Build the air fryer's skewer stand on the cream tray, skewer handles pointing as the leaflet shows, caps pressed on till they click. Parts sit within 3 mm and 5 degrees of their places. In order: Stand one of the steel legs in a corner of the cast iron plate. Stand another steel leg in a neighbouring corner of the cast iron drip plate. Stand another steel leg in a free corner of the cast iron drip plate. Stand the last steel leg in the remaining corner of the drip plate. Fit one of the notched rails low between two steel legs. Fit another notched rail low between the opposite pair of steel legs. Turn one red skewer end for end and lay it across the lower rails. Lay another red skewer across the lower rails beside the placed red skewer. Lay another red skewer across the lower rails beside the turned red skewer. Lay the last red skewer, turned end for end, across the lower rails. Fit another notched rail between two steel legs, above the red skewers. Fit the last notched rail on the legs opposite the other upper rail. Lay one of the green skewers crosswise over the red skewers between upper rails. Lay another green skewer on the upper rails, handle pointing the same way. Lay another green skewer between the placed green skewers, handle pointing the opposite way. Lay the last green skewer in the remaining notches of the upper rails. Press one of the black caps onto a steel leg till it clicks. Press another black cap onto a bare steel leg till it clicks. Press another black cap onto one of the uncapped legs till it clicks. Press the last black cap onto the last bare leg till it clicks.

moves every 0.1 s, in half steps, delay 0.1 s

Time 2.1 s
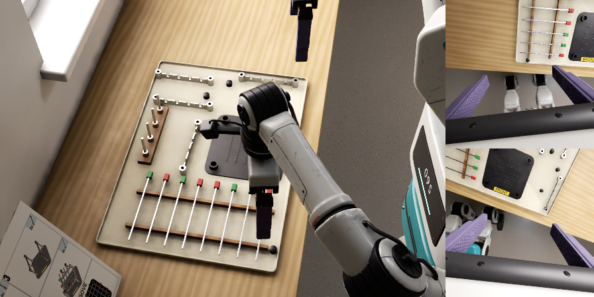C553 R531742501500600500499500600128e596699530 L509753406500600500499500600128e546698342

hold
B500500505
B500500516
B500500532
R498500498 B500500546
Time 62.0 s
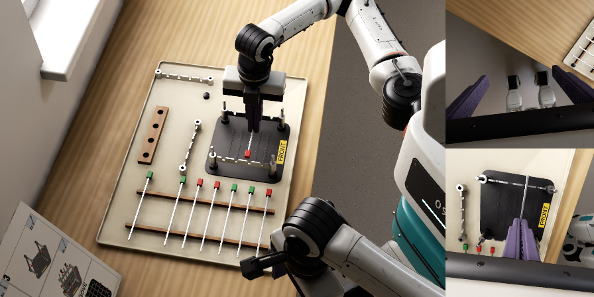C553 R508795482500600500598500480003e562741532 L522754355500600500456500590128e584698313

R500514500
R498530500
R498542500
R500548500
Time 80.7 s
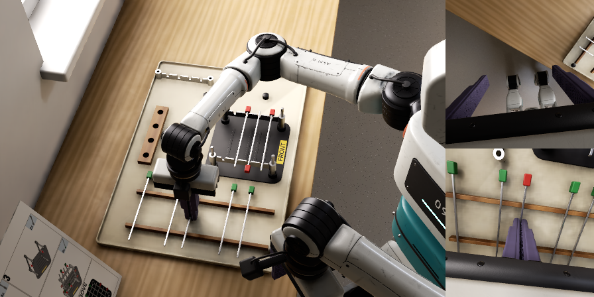C553 R472812436500600500598500480003e515752497 L522754355500600500456500590128e584698313

R500440500
R500440500
R500448500
R500466502
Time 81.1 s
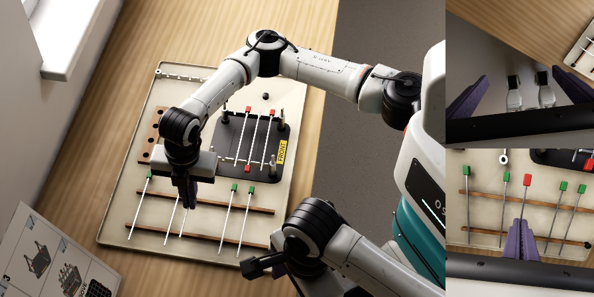C553 R472800436500600500598500480003e514749496 L522753355500600500456500590128e584698313

R500486502
R500496500
hold
hold
R503492504500512500500
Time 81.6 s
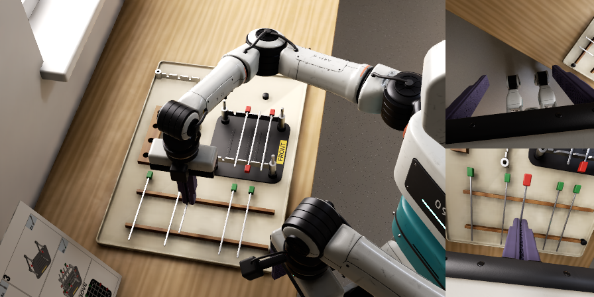C553 R472798437500600500598500480003e514748496 L522753355500600500456500590128e584698313

R506484513500526500500
R511476526500546500500
R514472536500564500500
R517478540500574500500e520488533
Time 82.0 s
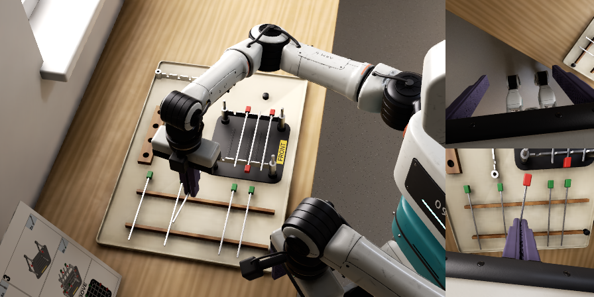C553 R474793442499600500586500449003e517747500 L522753355500600500456500590128e584698313

R519486541500578498500e522490533
R519494541500580498500e526496533
R519500543500580498500e528498534
R519500543500580500500
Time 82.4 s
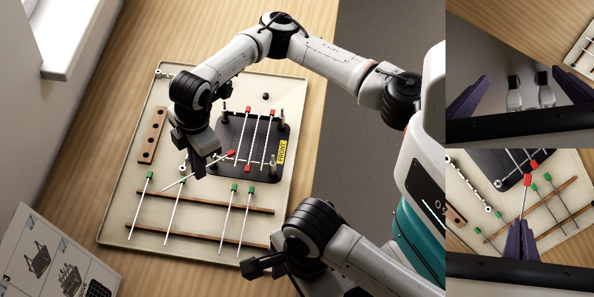C553 R478791451500600499541500409003e522745508 L522754355500600500456500590128e584699313

R519500543500580500500
R519500543500578498500
R517500542500578498500
R517500540502580498500
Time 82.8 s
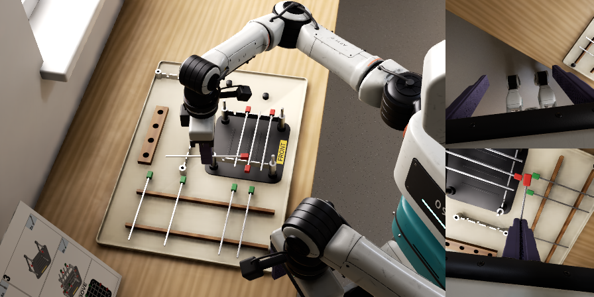C553 R482791460500600499482499402003e529745515 L522754355500600500456500590128e584698313

R519500541502580498500
R519500543500580500500
R519500543500580500500
R519500543500580498500
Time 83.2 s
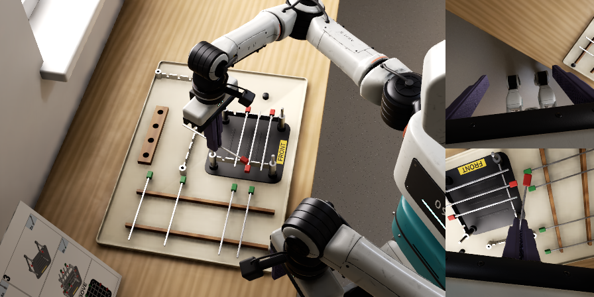C553 R487791471500600500423500436003e537744521 L522753355500600500456500590128e584698313

R517500540500580498500
R519500541500578500500
R519502541502578500500
R517506538500574498500
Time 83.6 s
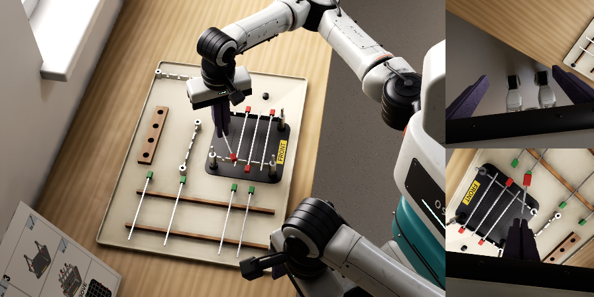C553 R490791479500600500401500484003e545743526 L522753355500600500456500590128e584698313

R514510534500564498500
R509514523500542500500
R506516513502522500500
R503510504502510500500
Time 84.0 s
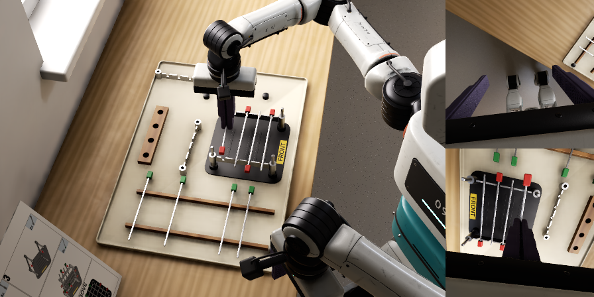C553 R493795484500600501402500519003e551743529 L522753355500600500456500590128e584698313

Re502506502
hold
R498500500498500500500
hold
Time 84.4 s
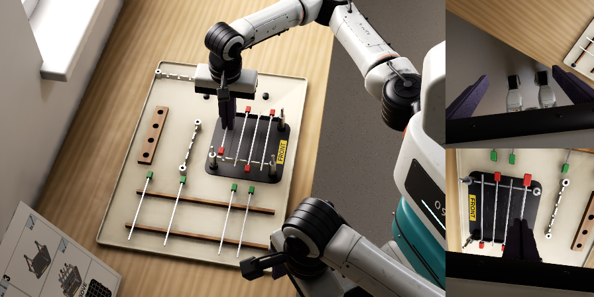C553 R493795484500600500402500520003e551743529 L522753355500600500456500590128e584699313

hold
R502514500
R502530500
R500544500
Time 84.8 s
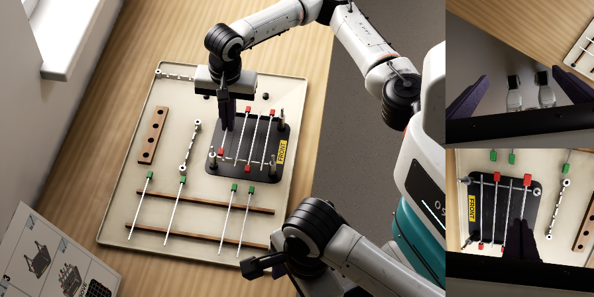C553 R493799484500600500402500520003e552743529 L522753355500600500456500590128e584699313

R500548500
R500540500
R500528500
R500520500
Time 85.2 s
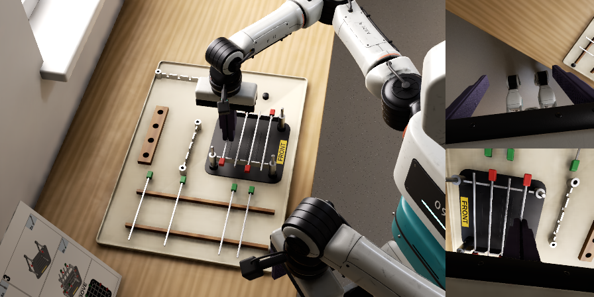C553 R493807484500600500402500520003e553743529 L522753355500600500456500590128e584699313

R500512500
R500506500
hold
hold
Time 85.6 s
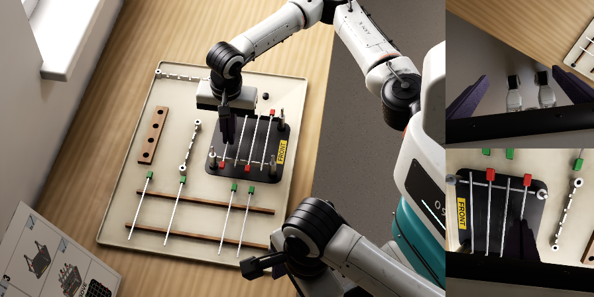C553 R493809484500600500402500520003e553743529 L522753355500600500456500590128e584699313

R500500500500500500517
hold
hold
hold
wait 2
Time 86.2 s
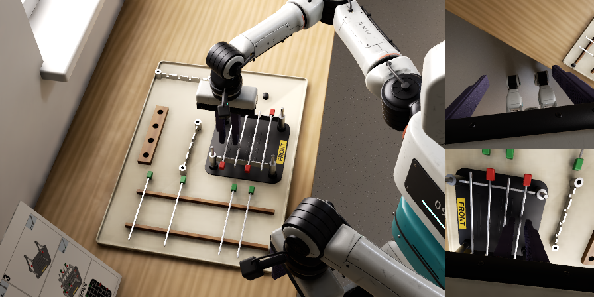C553 R493809484500600500402500520020e553743530 L522753355500600500456500590128e584699313

R500496500
R498478500
R494460499
R476468497
R454486498500502500500
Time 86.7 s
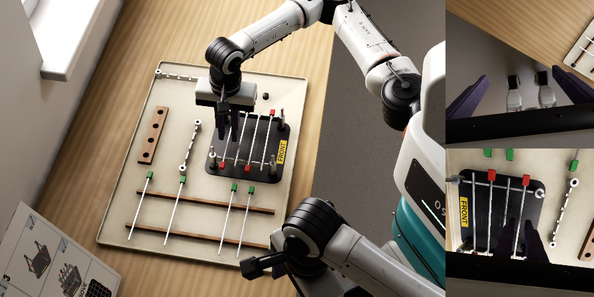C553 R491803484500600500402500520020e551743529 L523753355500600500456500590128e584699313

R428496497502504500500
R412502495502504500500
R420516496500504500500e442510467
R440532499e461506477
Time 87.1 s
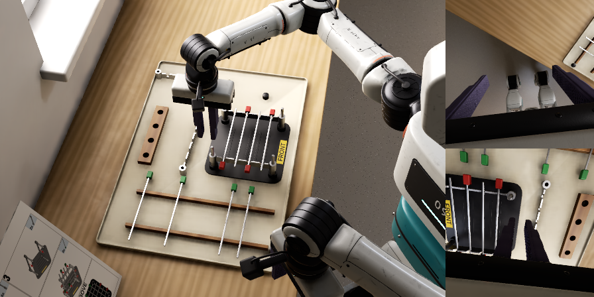C553 R476803483501600500403501522020e537746521 L522753355500600500456500590128e584698313

R468548500e483506490
R488556499e498506500
R498542500
R500524500
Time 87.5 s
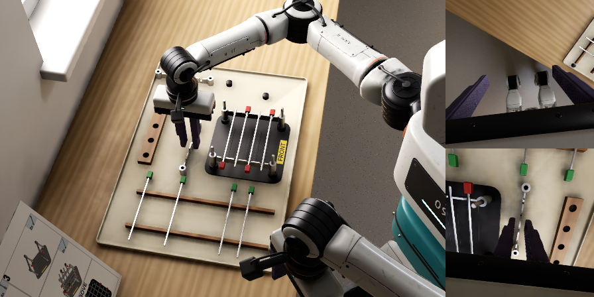C553 R470813483501600500403501523020e535747520 L522754355500600500456500590128e584699313

hold
hold
R500500500
hold
R500500500500500500480
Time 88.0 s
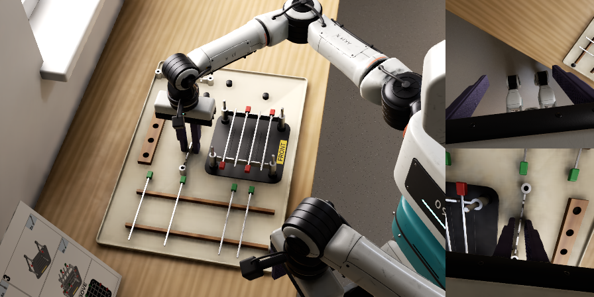C553 R470815483500600500403500523020e535747520 L522753355500600500456500590128e584698313

hold
hold
hold
R500496500
